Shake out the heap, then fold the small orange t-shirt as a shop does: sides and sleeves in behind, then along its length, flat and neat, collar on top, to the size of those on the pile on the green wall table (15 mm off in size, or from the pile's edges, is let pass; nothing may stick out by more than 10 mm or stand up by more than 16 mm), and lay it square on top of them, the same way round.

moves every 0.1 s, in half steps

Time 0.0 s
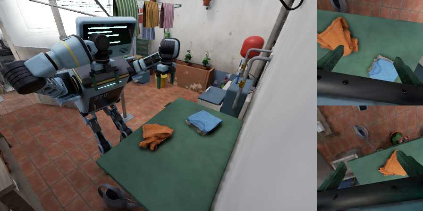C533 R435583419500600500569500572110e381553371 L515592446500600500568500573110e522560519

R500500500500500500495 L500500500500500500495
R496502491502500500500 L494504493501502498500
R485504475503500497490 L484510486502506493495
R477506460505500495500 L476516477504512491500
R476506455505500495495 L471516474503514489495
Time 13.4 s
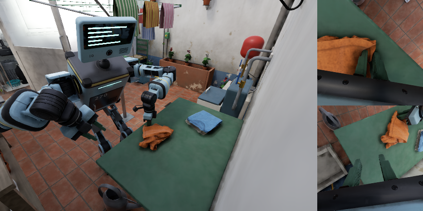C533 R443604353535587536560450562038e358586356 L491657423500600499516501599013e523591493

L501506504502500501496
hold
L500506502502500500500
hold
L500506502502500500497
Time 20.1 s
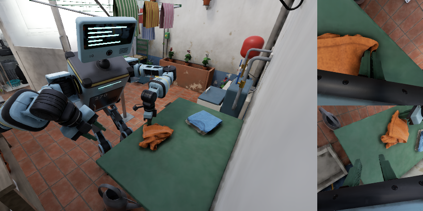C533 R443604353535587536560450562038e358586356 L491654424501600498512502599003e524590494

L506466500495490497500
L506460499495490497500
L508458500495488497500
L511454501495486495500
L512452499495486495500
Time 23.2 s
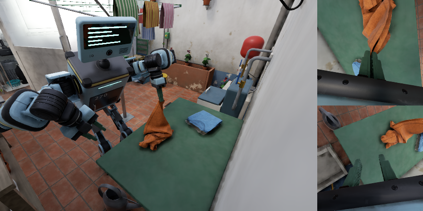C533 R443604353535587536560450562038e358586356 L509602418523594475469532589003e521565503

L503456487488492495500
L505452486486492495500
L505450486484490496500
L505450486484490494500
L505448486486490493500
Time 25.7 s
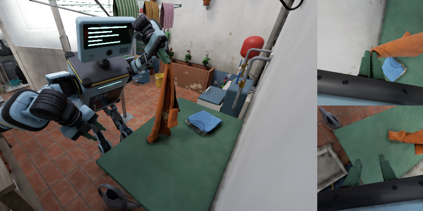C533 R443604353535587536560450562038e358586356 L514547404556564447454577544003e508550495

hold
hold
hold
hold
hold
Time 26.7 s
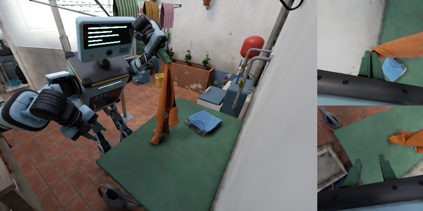C533 R443604353535587536560450562038e358586356 L514547404556564447454577544003e508550495

hold
hold
hold
hold
hold
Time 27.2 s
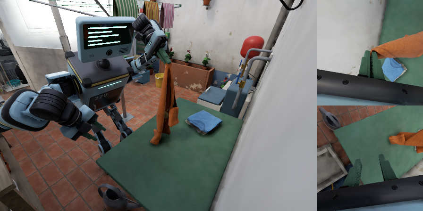C533 R443604353535587536560450562038e358586356 L514547404556564447454577544003e508550495

hold
hold
hold
hold
hold
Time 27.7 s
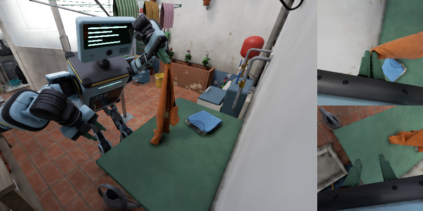C533 R443604353535587536560450562038e358586356 L514547404556564447454577544003e508550495

hold
hold
hold
hold
hold
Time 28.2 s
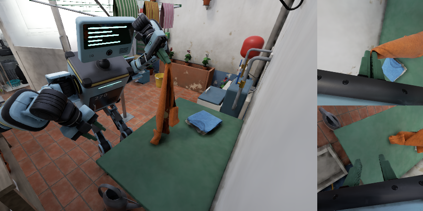C533 R443604353535587536560450562038e358586356 L514547404556564447454577544003e508550495

hold
hold
hold
hold
hold
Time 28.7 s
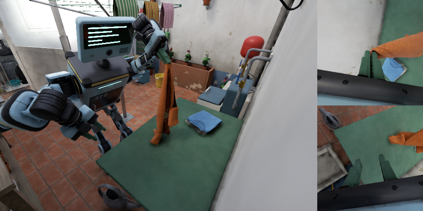C533 R443604353535587536560450562038e358586356 L514547404556564447454577544003e508550495

hold
hold
hold
hold
hold
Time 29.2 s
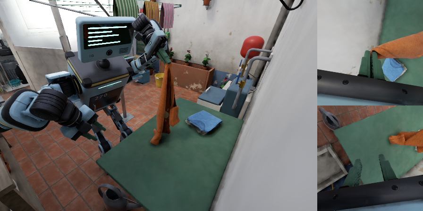C533 R443604353535587536560450562038e358586356 L514547404556564447454577544003e508550495

hold
hold
hold
hold
hold
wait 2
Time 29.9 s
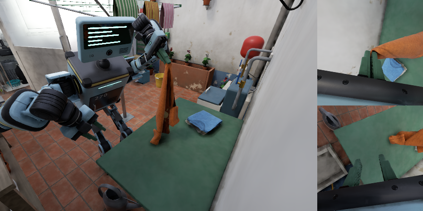C533 R443604353535587536560450562038e358586356 L514547404556564447454577544003e508550495

hold
hold
hold
hold
hold
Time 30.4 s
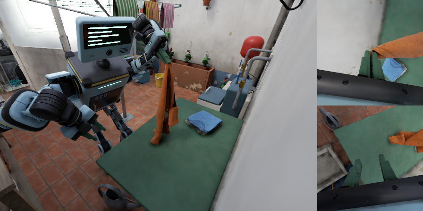C533 R443604353535587536560450562038e358586356 L514547404556564447454577544003e508550495

hold
hold
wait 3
B503500500
B508500500
B512500500
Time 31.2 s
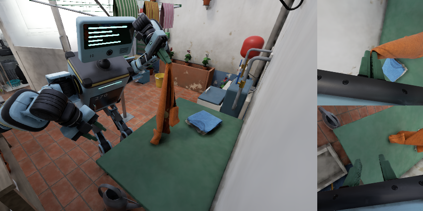C533 R445603351535587536560450563038e359586355 L516547403556564447454577544003e509550494

hold
B503500500
B501500500
B502500500
B503500500
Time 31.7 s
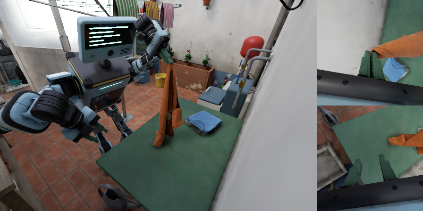C533 R446603350535587536560450562038e361586353 L517547401556564447454577544003e511550493

B504500500
B505500500
B506500500
B506500500
B507500500
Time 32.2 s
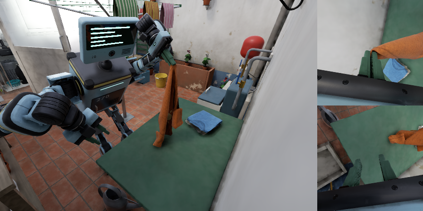C533 R449604348535587536560450562038e363586352 L520547399556564447454577544003e513550491

B508500500
B509500500
B509500500
B510500500
B510500500
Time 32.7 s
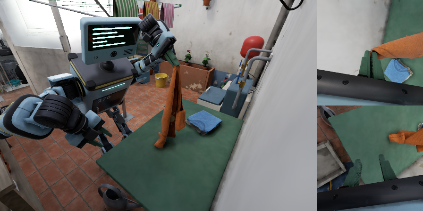C533 R452604344535587536560450562038e367586348 L523547395556564447454577544003e516550487

B510500500
B510500500
B511500500
B511500500
B511500500
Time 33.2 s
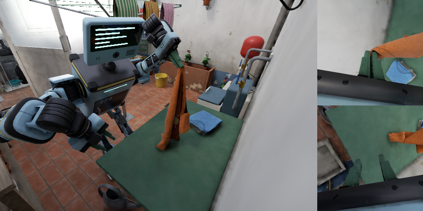C533 R456604340535587536560450562038e371586344 L527547391556564447454577544003e520550483

B511500500
B511500500
B510500500
B510500500
B509500500
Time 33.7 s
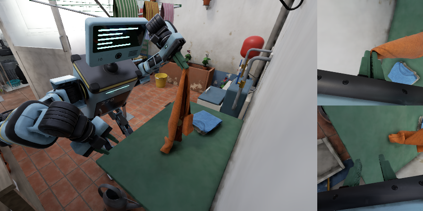C533 R460604336535587536560450562038e375586340 L531547388556564447454577544003e524550480

B509500500
B509500500
B508500500
B507500500
B506500500
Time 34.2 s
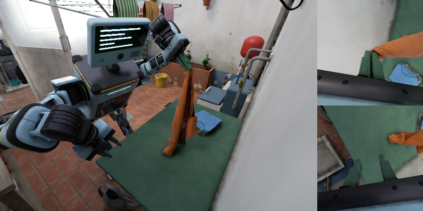C533 R463604333535587536560450562038e378586337 L534547385556564447454577544003e527550476

B506500500
B505500500
B504500500
B503500500
B502500500
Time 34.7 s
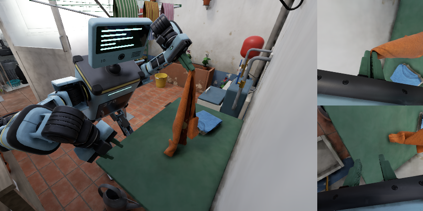C533 R465604332535587536560450562038e380586336 L536547383556564447454577544003e529550475

hold
hold
hold
hold
hold
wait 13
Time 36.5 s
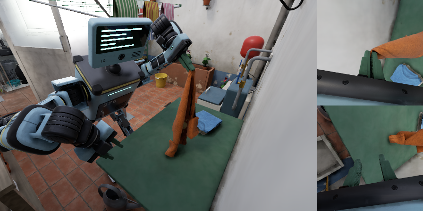C533 R465604332535587536560450562038e380586335 L536547383556564447454577544003e529550475

L499498502498496507500
L495496505495494514500
L493496506492492517500
L494496508492490517500
L494494508492488517500
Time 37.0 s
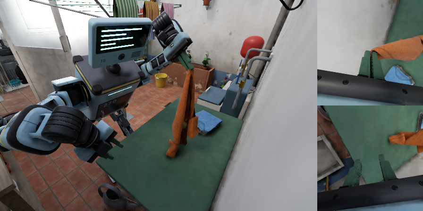C533 R465604332535587536560450562038e380586335 L535546384552567447443573537003e529550475

L491492506490488519500
L491494506491486521500
L494494510491484521500
L492492510489484521500
L490492511489484523500
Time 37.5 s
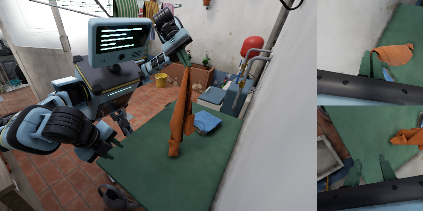C533 R465604332535587536560450562038e380586335 L533544386546571447426564522003e529549475

L490492511491484523500
L490492511492482525500
L490492511492480525500
L490492511492480525500
L488490511492478527500
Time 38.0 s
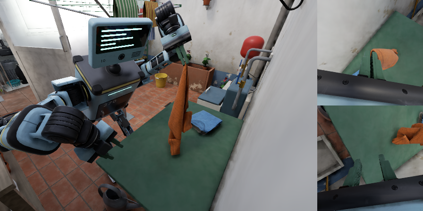C533 R465604332535587536560450562038e380586335 L530542389538577448411546503003e528548474

L488492511492478527500
L488492511494478526500
L489490513494476526500
L489490513496474526500
L489490513496474526500
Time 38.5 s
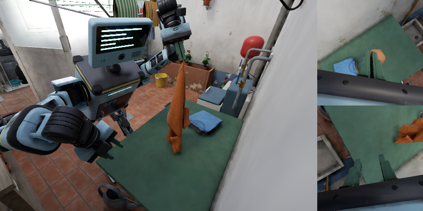C533 R465604332535587536560450562038e380586335 L527540393529582451405522480003e526547474

L489490513496474526500
L489490513498474525500
L490492511498472523500
L494494508495472520500
L497498505494472518500
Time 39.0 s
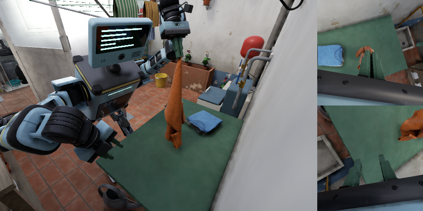C533 R465604332535587536560450562038e380586335 L524537396522586455410500456003e524545473

L500500502494470516500
L500500500493470514500
L500500500491472515500
L500500500491472515500
L502500500493472514500
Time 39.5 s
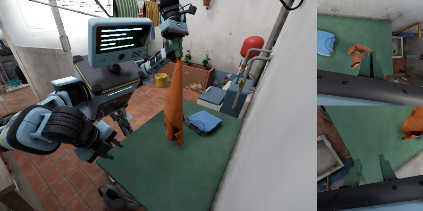C533 R465604332535587536560450562038e380586335 L524537396522586455426485434003e524545473

L500500500493472514500
L500500500493474514500
L500500500493474514500
L500500500493474514500
L500500500493474514500
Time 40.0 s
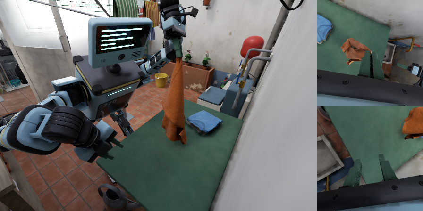C533 R465604332535587536560450562038e380586335 L525537396522587455448472419003e524545473

L500500500493476514500
L500500500493476512500
L500500500495476512500
L500500500495478512500
L500498500494480510500
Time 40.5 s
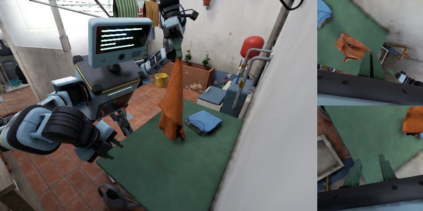C533 R465604332535587536560450562038e380586335 L525537396522587455469463412003e524545473

L500498500494482510500
L500500500496482509500
L500500500496482509500
L500500500496484509500
L500500500496486507500
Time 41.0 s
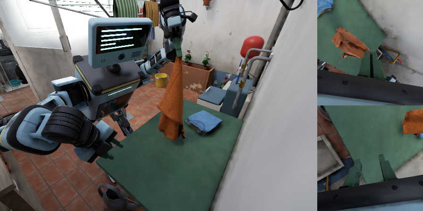C533 R465604332535587536560450562038e380586335 L524537396522587455490457411003e524545473

L500500500496486507500
hold
hold
hold
hold
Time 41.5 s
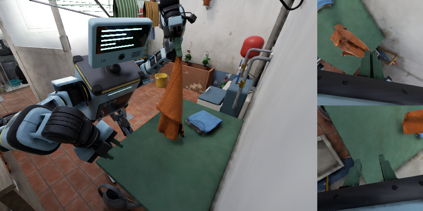C533 R465604332535587536560450562038e380586335 L525537396522587455497455411003e524545473

hold
hold
hold
hold
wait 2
R501498506502506501500
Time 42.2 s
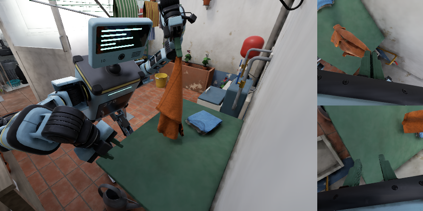C533 R465604332535587536560450562038e380586335 L525537396522587455497455411003e524545473

R501496512504514501500
R500494516507518502500
R503492518509518502500
R503494520509520502500
R503494518507520502500
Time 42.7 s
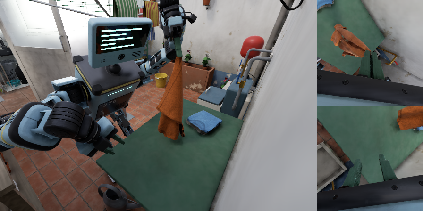C533 R466602336539585536570448549038e377586336 L525537396522587455497455411003e524545473

R503492520507522502500
R504492522509522502500
R504494522511522501500
R505492521511524501503
R506492523511526501500
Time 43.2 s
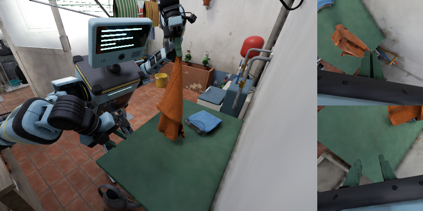C533 R467600342544583534579446529039e374586336 L524537396522587455497455411003e524545473

R506492523511526501500
R506494525511524503500
R506494525511526503500
R507492527511526501500e486490503
R507492527513526501500
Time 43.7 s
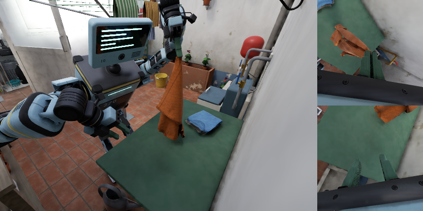C533 R469599348550581530584447503041e371585336 L525537396522587455497455411003e524545473

R507492527513528501500
R507494527513528503500
R509492529515528500500
R512492530515528500503
R510494530515528500500
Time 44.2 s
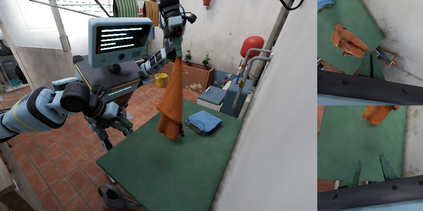C533 R471596356557578526582449474043e370583337 L525537396522587455497455411003e524545473

R510494530515528500500
R512492530515528500500
R512492530514528498500
R512494530514528498500e501484504
R512494530515528500500
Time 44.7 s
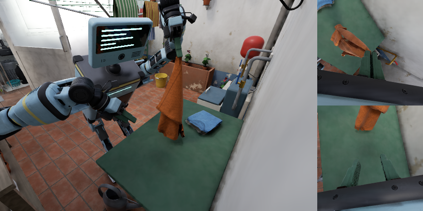C533 R474595364563575520571454447044e370581337 L525537396522587455497455411003e524545473

R514494531515528500500
R514494531516528498500
R514496531516528498500
R514496529514526498503
R514494531514526497500
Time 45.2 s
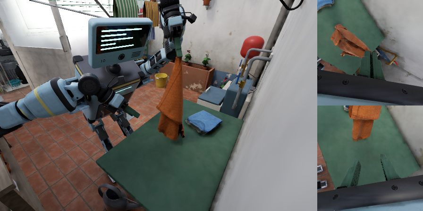C533 R478593372568572513554463425046e373577338 L524537396522587455497455411003e524545473

R514494531515526496500
R514496531516526498500
R516496529514526498500e522476505
R516498529514526497500
R516496529514524497500
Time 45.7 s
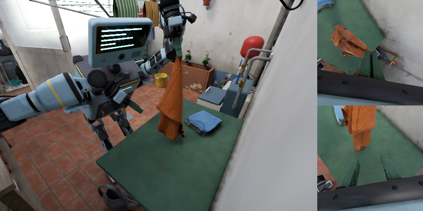C533 R482592380573569505533473410047e379571339 L525537396522587455497455411003e524545473

R516496529514522497500
R515498527514522497500
R515498527514522497500e532488504
R515498527513522495500e538496503
R515498527513520495500e538496505
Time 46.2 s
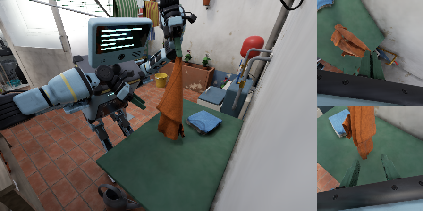C533 R486591388575566498512484402047e387568340 L524537396522587455497455411003e524545473

R515498525511520495500
R514498523512520497500
R512498524512518497503
R512498524511516495500e537498507
R512498522509516496500e543506506
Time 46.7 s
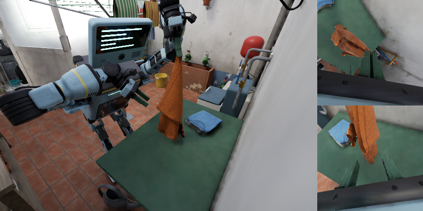C533 R490591394577563492494494400050e397565342 L524537396522587455497455411003e524545473

R513500519509516496500e539502507
R513500517507514496500e531496509
R507498511503508497500
R501498504
hold
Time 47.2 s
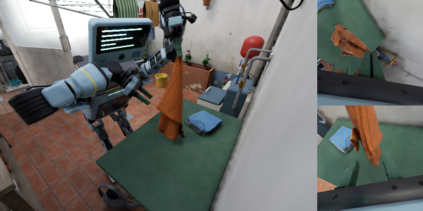C533 R493591398578561488484500401050e404565344 L525537396522587455497455411003e524545473

hold
hold
hold
R506506499
R514512498
R520516499
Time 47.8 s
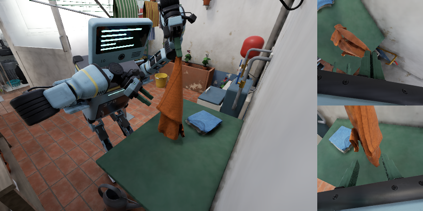C533 R494592397578561487485500401050e405566344 L524537396522587455497455411003e524545473

R524518498
R526520497
R526520497
R526520497
R526522497
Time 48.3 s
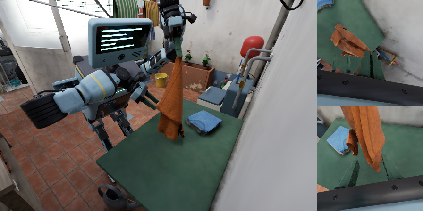C533 R501597397578561488485500401050e410569344 L525537396522587455497455411003e524545473

R526520497
R524518498502498501500
R520516497
R515514496500500500500
R510508499
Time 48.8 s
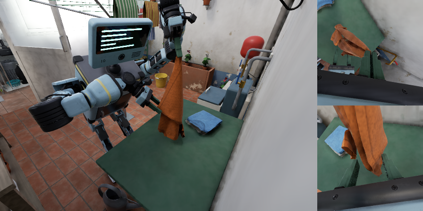C533 R507602396578562488485500401050e414573345 L524537396522587455497455411003e524545473

hold
hold
R498500500500500500483
hold
R500498500
